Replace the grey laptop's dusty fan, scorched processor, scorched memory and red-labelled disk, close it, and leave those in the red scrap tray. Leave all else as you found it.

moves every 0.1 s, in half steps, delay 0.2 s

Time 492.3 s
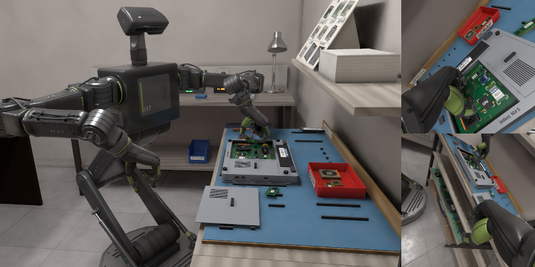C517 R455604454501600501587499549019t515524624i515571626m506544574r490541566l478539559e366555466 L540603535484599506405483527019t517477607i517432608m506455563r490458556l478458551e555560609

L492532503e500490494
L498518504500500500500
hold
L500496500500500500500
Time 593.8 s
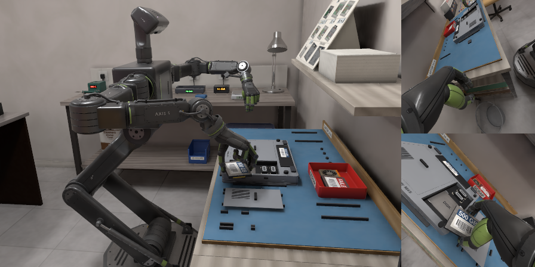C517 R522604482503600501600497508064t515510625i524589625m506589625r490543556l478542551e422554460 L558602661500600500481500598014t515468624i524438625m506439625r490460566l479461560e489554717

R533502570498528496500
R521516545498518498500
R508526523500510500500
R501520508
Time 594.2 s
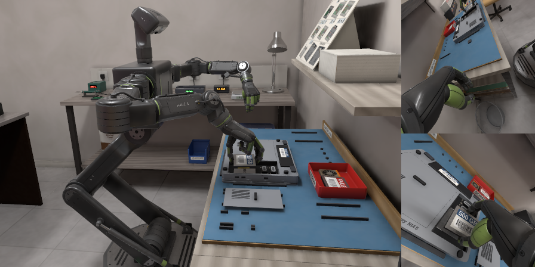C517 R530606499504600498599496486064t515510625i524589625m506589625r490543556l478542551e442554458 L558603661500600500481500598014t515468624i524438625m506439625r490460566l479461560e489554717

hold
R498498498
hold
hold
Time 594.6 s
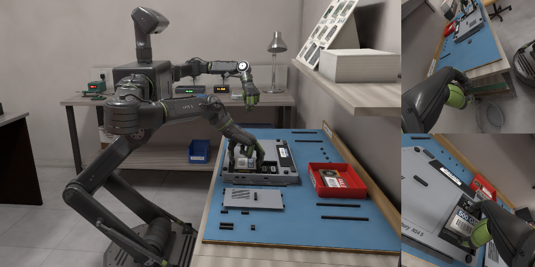C517 R531608500504600498599496484064t515510625i524589625m506589625r490543556l478542551e443555458 L558603661500600500481500598014t515468624i524438625m506439625r490460566l479461560e489554717

R498500496498502498500
R498504494
R496508496498502498500
R498508498
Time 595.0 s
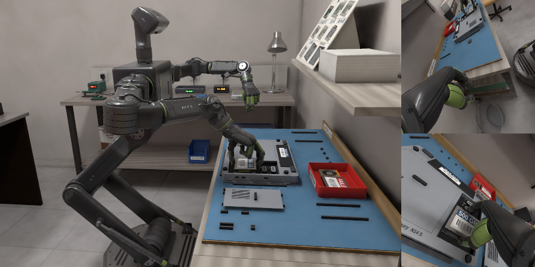C517 R530609500504600497599495484064t515510625i524589625m506589625r490543556l478542551e443555458 L558603661500600500481500598014t515468624i524438625m506439625r490460566l479461560e489554717

R498510500500500500500
R498510500
R498508498
hold
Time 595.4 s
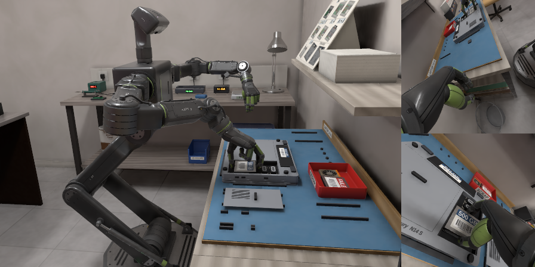C517 R530611499505600497598495483064t515510625i524589625m506589625r490543556l478542551e443555458 L558603661500600500481500598014t515468624i524438625m506439625r490460566l479461560e489554717

Rt503537492
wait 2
R500502500
R500504500
hold
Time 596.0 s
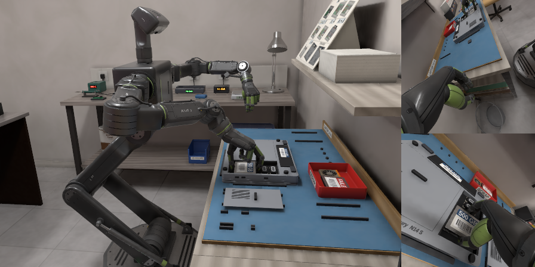C517 R530612499505600497598495483064t515510625i524589625m506589625r490543556l478542551e443555458 L558603661500600500481500598014t515468624i524438625m506439625r490460566l479461560e489554717

hold
hold
R498500498
R498500500
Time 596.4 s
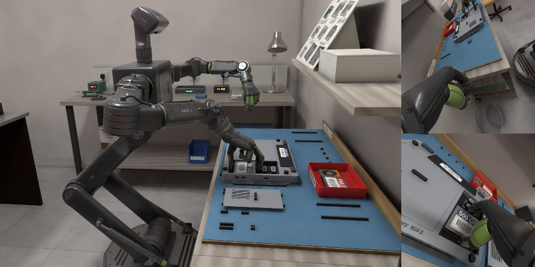C517 R530612499504600497598495483064t516510625i524588625m506588625r490543556l478542551e443555459 L558603661500600500481500598014t515468624i524438625m506439625r490460566l479461560e489554717

R496500502
R494502502
R492502503
hold
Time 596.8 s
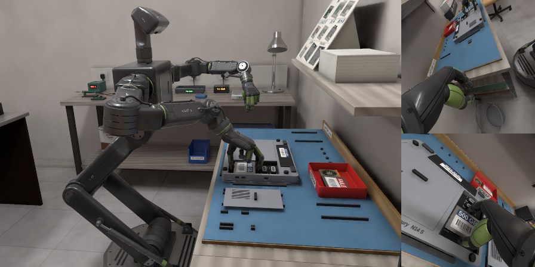C517 R530612499505600497598495483064t515510625i524589625m506588625r490543556l478542551e443555458 L558603661500600500481500598014t515468624i524438625m506439625r490460566l479461560e489554717

R494502502
hold
hold
R498498500
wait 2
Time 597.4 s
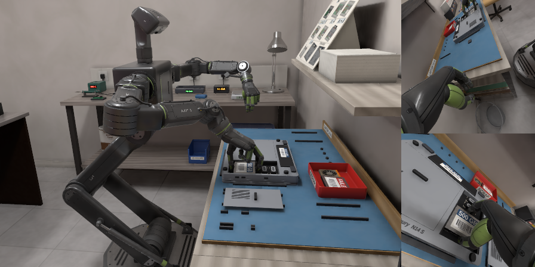C517 R530612499504600497598495483064t515510625i524589625m506589625r490543556l478542551e443555458 L558603661500600500481500598014t515468624i524438625m506439625r490460566l479461560e489554717

hold
R498498500
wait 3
Rt502527495i500488500m499484497
Rt500508500i500496501m500495500
Rt500499500i500501500m500501500
Rt500497500i500503500m500503500
Rt500494500i500505500m500505500
Rt500489499i500508500m500508500r500499502l500500503
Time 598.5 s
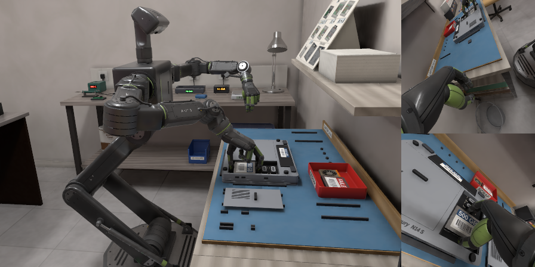C517 R530612499505600497598495483067t515509625i524590626m506590626r490543556l478542551e443555458 L558603661500600500481500598014t515468624i524438625m506439625r490460566l479461560e489554717

Rt500489499i500504500m500505500r500498506l500499504
Rt500489499i500498500m500499500r500498504l501497506
R496498500500500502500t500489499i500495500m500495500r500498506l500498503
R494492500502500504500t500489499r500499505l500500502
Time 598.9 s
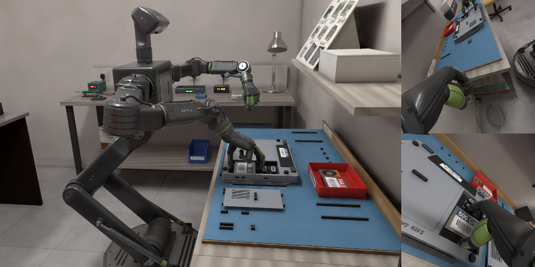C517 R530612499505600497598495483076t515505625i524597626m506597626r490541560l478542554e443555458 L558603661500600500481500598014t515468624i524438625m506439625r490460566l479461560e489554717

R494484500502500506500t500489499l500500502
R496480498503500508500t500488498
R496480498505500510500r500500501
Rl501500501
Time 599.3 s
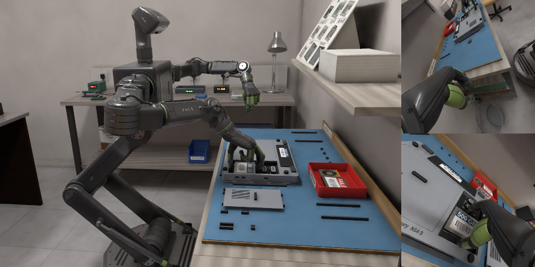C517 R530610499502600498599498483073t515504625i524593626m506592626r490540565l478540558e444555459 L558603661500600500481500598014t515468624i524438625m506439625r490460566l479461560e489554717

R496496500
Rt500504501
Rt500511501i500494500m500493500l500499501
Rt500516501i500489500m500488500
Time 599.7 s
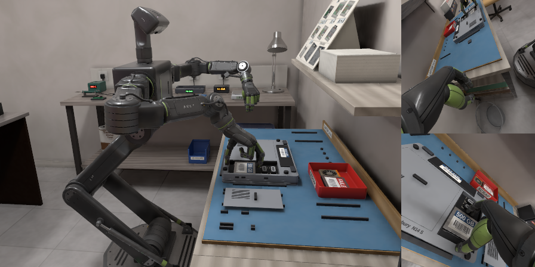C517 R530608499498600500599502483084t515493623i524593626m506592626r490540566l479540559e444555459 L558603661500600500481500598014t515468624i524438625m506439625r490460566l479461560e489554717

Rt500513500i500489500m500488500
Rt500512500i500489500m500488500
Rt500511500i500488500m500488500
Rt500511500i500488500m500494500
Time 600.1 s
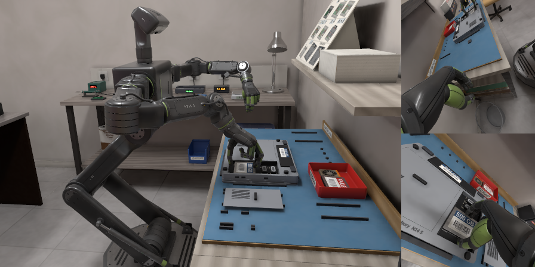C517 R530608499498600500599502483060t515508624i524583626m506582626r490540566l479539560e444555459 L558603661500600500481500598014t515468624i524438625m506439625r490460566l479461560e489554717

Rt500510500i500494500m500494500
Rt500502500i500497499m500497499
Rt501512497i499492498m500490497r500500498l500500498
Rt500501500i500498500m500498500r499500500l501500500
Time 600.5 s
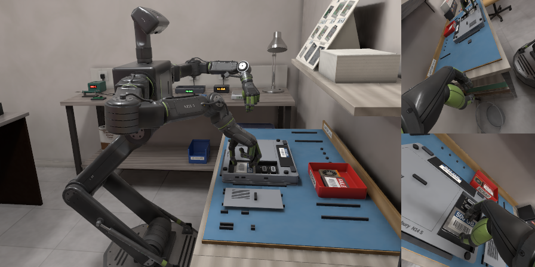C517 R530608499498600500599502483034t515522624i524570626m506570626r490540566l479539560e444555459 L558603661500600500481500598014t515468624i524438625m506439625r490460566l479461560e489554717

Rt501514497i499493499m500494498r500500499l500500499
Rt500496501i500503501m500503501r500500501l500500501
Rt500498501m500503501
R500506500
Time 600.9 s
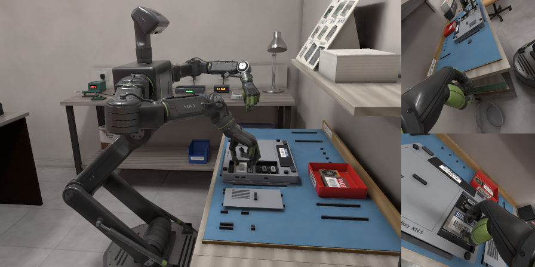C517 R530608499498600500599502483023t515527623i523565625m506565624r490540565l479539559e444555459 L558603661500600500481500598014t515468624i524438625m506439625r490460566l479461560e489554717

R498514500
R498516500
R498520498
R496528498i501502500
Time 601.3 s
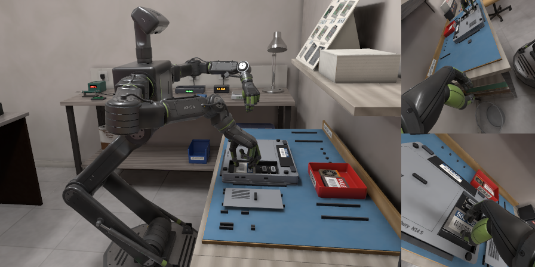C517 R530609499499600500599501483027t515525624i523567625m506567625r490540566l478539559e444555459 L558603661500600500481500598014t515468624i524438625m506439625r490460566l479461560e489554717

R496532498t500501500i501503501m500502501
R496534498
Ri501503501m500502501
R496532498i501504501
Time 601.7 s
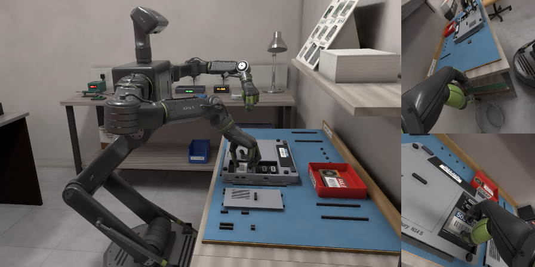C517 R530610499500600500599500483027t515525624i523567625m506567625r490540566l478539559e444555459 L558602662500600499481501598014t515468624i524438625m506439625r490460566l479461560e489554717

Rm501503501
R496528498t500499501i501507501m501505501
R496512498500500502500m501506501
R498492498t500498501i501508502m500506501
R500476498500500498500m500505501
R500464500t500498500i500502500m500501500
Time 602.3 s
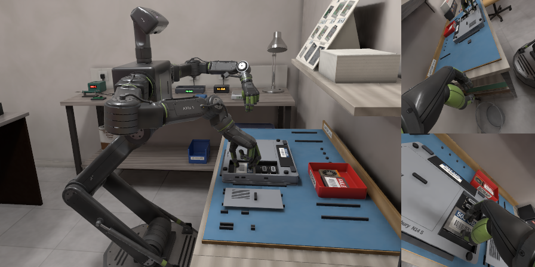C517 R530610499499600500598501483029t515526624i524569625m507570625r490540566l478539559e444555459 L558603661500600500481501598014t515468624i524438625m506439625r490460566l479461560e489554717

R498474500i499497499m500498500
Rt500500499i499496499
Rm500498500
hold
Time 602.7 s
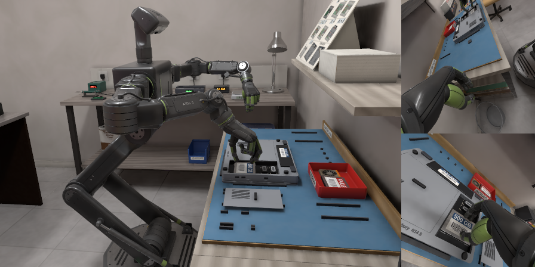C517 R530605499500600500598500483035t515523625i524572626m507572626r490540566l478539559e443554458 L558603661500600500481500598014t515468624i524438625m506439625r490460566l479461560e489554717

hold
Rt500495501i500506501m499495497
Rt499484502i497518502m498482485
Rt500473501i496529500m499476468
Rt500471498i494528497m501480459
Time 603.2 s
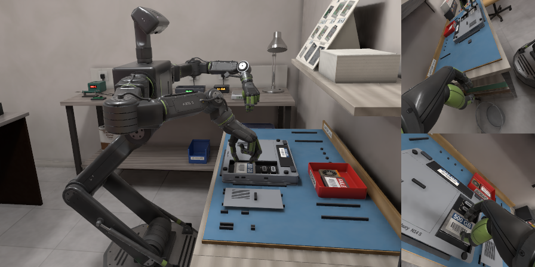C517 R530605499500600500598500483035t515521625i523574626m506568624r490540566l478539559e443554458 L558603661500600500481500598014t515468624i524438625m506439625r490460566l479461560e489554717

Rt501479497i494517496m501491466
Rm501498485
Rm500499494
Rm500500497
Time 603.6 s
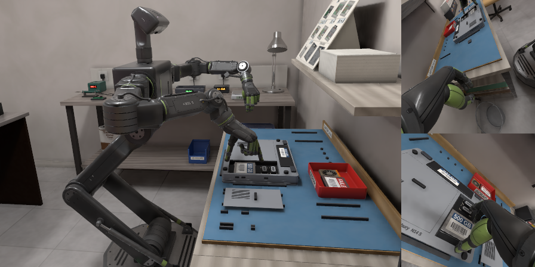C517 R530605499500600500598500483071t515489623i516605624m506544578r490540566l478539559e443554458 L558603661500600500481500598014t515468624i524438625m506439625r490460566l479461560e489554717

Rt500501500i500498500
R499498492500490500500t500511501i500483499m500500498
R499498480500478500500t500515501i500482497
R499498464500464500500t500514498i500483490
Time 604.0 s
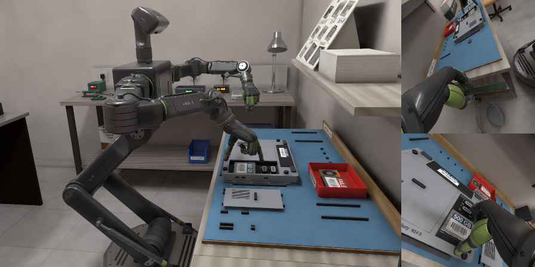C517 R530605499500600500599500484070t515489623i515603624m506544575r490540566l478539559e443554458 L558603661500600500481500598014t515468624i524438625m506439625r490460566l479461560e489554717

R500498452500448500500t500512492i501487484
R502496444502440500500t501513484i501491488
R502494442500440500500t500510485i500497493
R502494442500440498500t500504497i500500499
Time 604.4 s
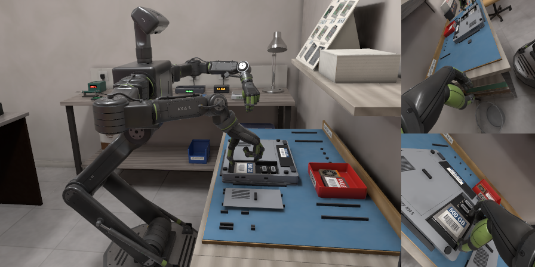C517 R530605489499600500598501521035t516510617i516577609m506543574r490540566l478539559e436554458 L558603661500600500481500598014t515468624i524438625m506439625r490460566l479461560e489554717

R504496442500436500500t499507499i501492498m500500498r500501498l501500499
R504496440500434500500t499501499i500498499m500500499r500500501l501500500
R504496440500432500500t500508496i501493498m500500498r500500499l500500499
R501496438500432500500t500499497i499504501m500500501r500500501l500500501e563498505
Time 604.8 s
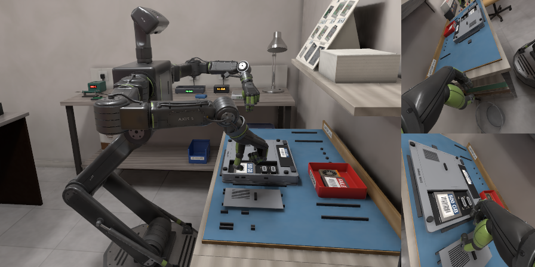C517 R531604477499600500582501558026t516518611i517573607m506544573r490540565l479539559e438554458 L558603661500600500481500598014t515468624i524438625m506439625r490460566l479461560e489554717

R501494438500432498500t501499498e573496509
R504498440498436498500
R502510448498444500500
R501520460498456500500
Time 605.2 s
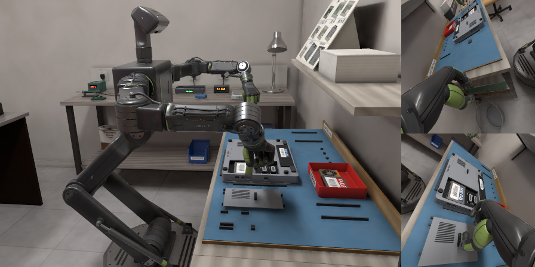C517 R531604462500600500538500592027t516518607i516576608m506543574r490540566l479539560e456554460 L558603661500600500481500598014t515468624i524438625m506439625r490460566l479461560e489554717

R498534476498476500500
R497536490498490500500
hold
R498504500
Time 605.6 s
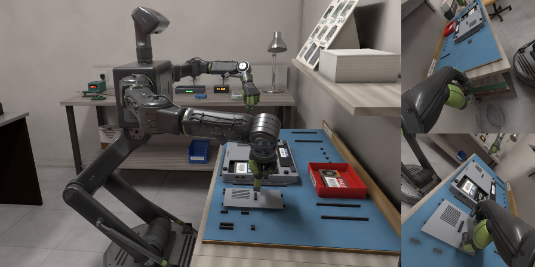C517 R532610456500600500517500599027t516518607i516576608m506544574r490540566l479539560e465557464 L558603661500600500481500598014t515468624i524438625m506439625r490460566l479461560e489554717

hold
hold
R500508502
R500518502
R500526504
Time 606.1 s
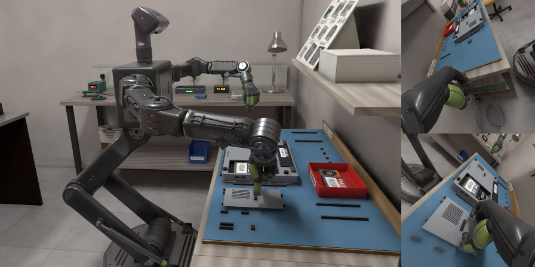C517 R532611456500600499517501599027t516518607i516576608m506544574r490540566l479539560e466557464 L558603661500600500481500598014t515468624i524438625m506439625r490460566l479461560e489554717

R500528504500502500500
R500524504
R498520504
R500510502498500498500
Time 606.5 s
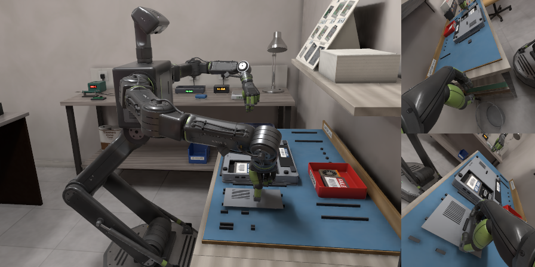C517 R532617457500600499518501598027t516518607i516576608m506544574r490540566l479539560e466559464 L558603661500600500481500598014t515468624i524438625m506439625r490460566l479461560e489554717

R498504500
hold
hold
Ri500502501
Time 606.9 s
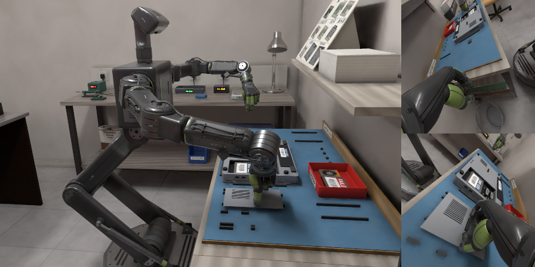C517 R532619457501600498518502598027t516518607i516575607m506544574r490540566l479539560e466560464 L558603661500600500481500598014t515468624i524438625m506439625r490460566l479461560e489554717

R498502500t500505500i500496501
hold
hold
Rt500498500i501496501
Ri501496501
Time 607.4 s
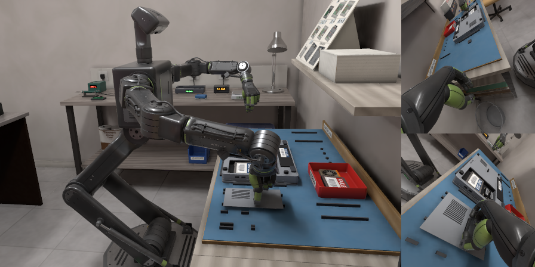C517 R532619457501600498518501598022t516521607i517573607m506544574r490540566l479539560e466560464 L558603661500600500481500598014t515468624i524438625m506439625r490460566l479461560e489554717

Ri501496501
Ri500495501
hold
Ri499500500
Rt500507498i500496498m500500499r500500499l500500499
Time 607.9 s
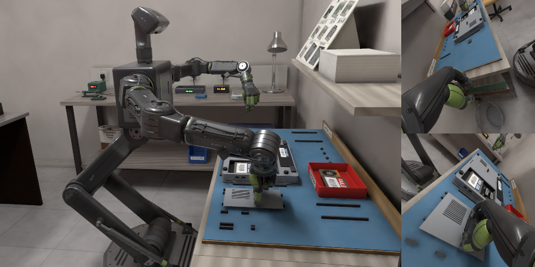C517 R532619458500600498518501598022t516519607i517568607m506544574r490540566l479539560e466560464 L558603661500600500481500598014t515468624i524438625m506439625r490460566l479461560e489554717

Rt501513497i502491496m500500497r500500497l500500497
Rt501516495i502486494l501500497
Rt501514496m500500497r500500497
Rt502516495i503484494m500500497r500500497l501501497
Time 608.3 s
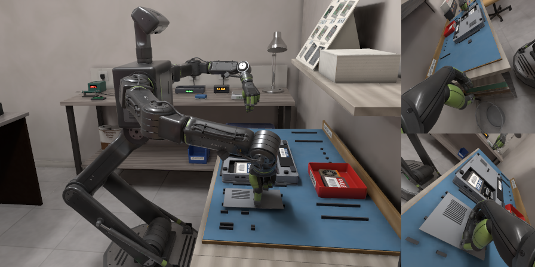C517 R532619457500600498518502598020t516521606i517568607m506544572r490540564l479539558e466560464 L558603661500600500481500598014t515468624i524438625m506439625r490460566l479461560e489554717

Rm500500497
Rm500500497r500500497
Rm500500497r500500497l500500498
R496500500
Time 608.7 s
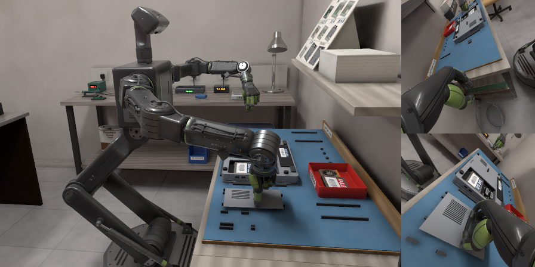C517 R532619457501600498518502598019t517522607i518568607m506544569r490540561l479540555e466560464 L558603661500600500481500598014t515468624i524438625m506439625r490460566l479461560e489554717

R496484500i502484493m500500497r500501497l500500498
R496464500
R498438502e494474496
R499424508t500515494m500501498r499501499l500501499e498468494
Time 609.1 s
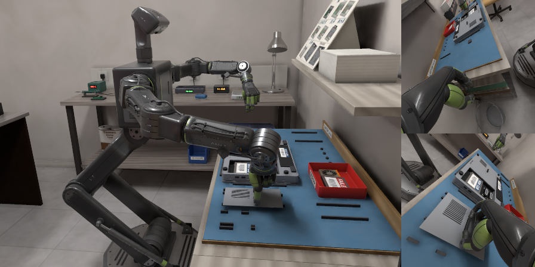C517 R532617457500600498518502598019t517522607i517568608m506544565r491541558l479540553e466560464 L558603661500600500481500598014t515468624i524438625m506439625r490460566l479461560e489554717

R502436532
R506456560500500502500
R512476581r500502499l500501499
R515492597
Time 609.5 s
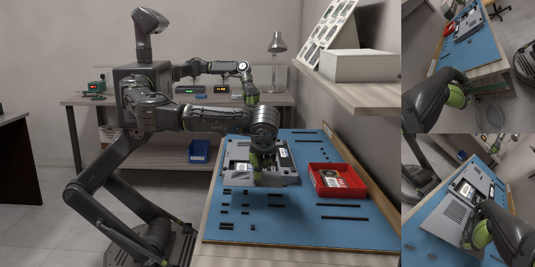C517 R533604462500600498518502598019t517522607i517568608m506545563r490542556l478541551e464555463 L558603661500600500481500598014t515468624i524438625m506439625r490460566l479461560e489554717

R516500605500500500500
R516500603500500500500e512496503
R515506593e516494505
R512514577500502500500
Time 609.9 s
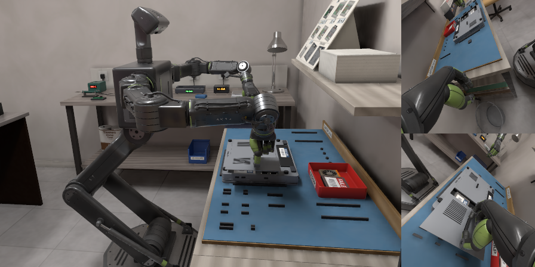C517 R537602483499600498518502598019t517522607i517568608m506545563r490543556l478542551e463555462 L558603661500600500481500598014t515468624i524438625m506439625r490460566l479461560e489554717

R506528550
R502534522
R498524506
hold
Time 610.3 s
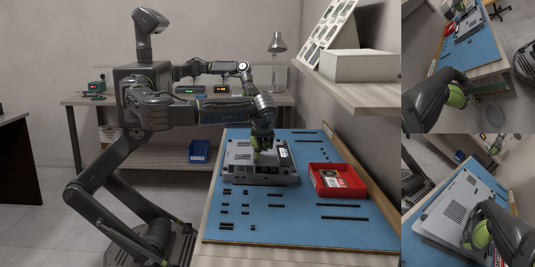C517 R540607497499600497519503598019t517522607i517568608m506545563r490543556l478542551e466555464 L558603661500600500481500598014t515468624i524438625m506439625r490460566l479461560e489554717

hold
hold
R500508500502496500500
R500516500502494502500
R498516500502496502500
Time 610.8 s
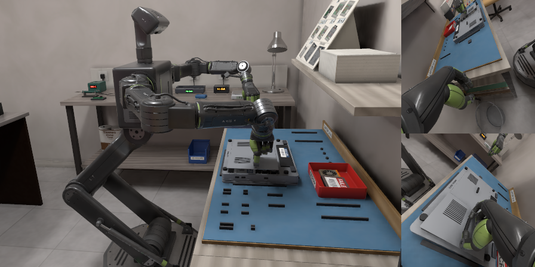C517 R540609498499600497519503598019t517522607i517568608m506545563r490543556l478542551e466556464 L558603661500600500481500598014t515468624i524438625m506439625r490460566l479461560e489554717

R498510498
R498504498
hold
hold
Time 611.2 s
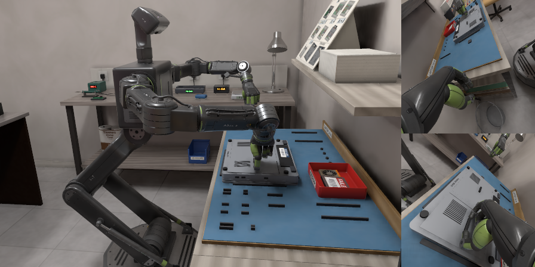C517 R540613498498600499516501599019t517522607i517568608m506545563r490543556l478542551e467558464 L558603661500600500481500598014t515468624i524438625m506439625r490460566l479461560e489554717

hold
R498502500
R498504500
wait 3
R498502500
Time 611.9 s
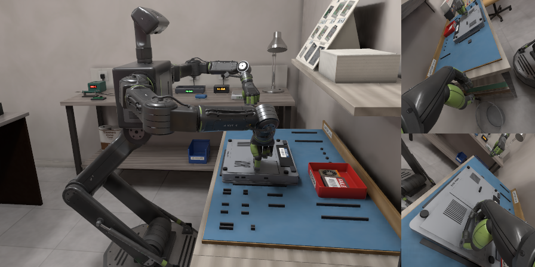C517 R540613498498600499516501599019t517522607i517568608m506545563r490543556l478542551e467558464 L558603661500600500481500598014t515468624i524438625m506439625r490460566l479461560e489554717

R500502502
R504502504
R506502506
R506502506
hold
Rt498515494
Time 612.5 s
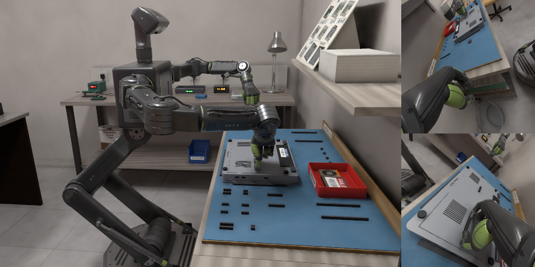C517 R540613498498600499516501599019t517522607i517568608m506545563r490543556l478542551e468558465 L558603661500600500481500598014t515468624i524438625m506439625r490460566l479461560e489554717

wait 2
R504508502
R504514502
R504520504
R504524504
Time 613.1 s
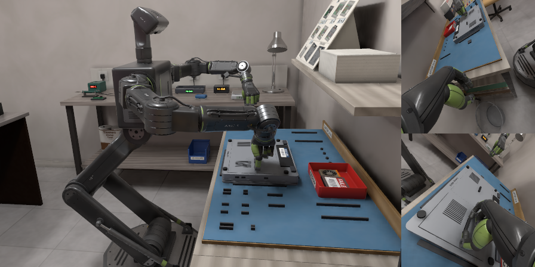C517 R541613498499600499516501599020t518522607i517568607m506545563r490543556l478542551e469558465 L558602661500600500481500598014t515468624i524438625m506439625r490460566l479461560e489554717

R504524502t501516494
hold
hold
R504512504
R504502504t500512497i502488496
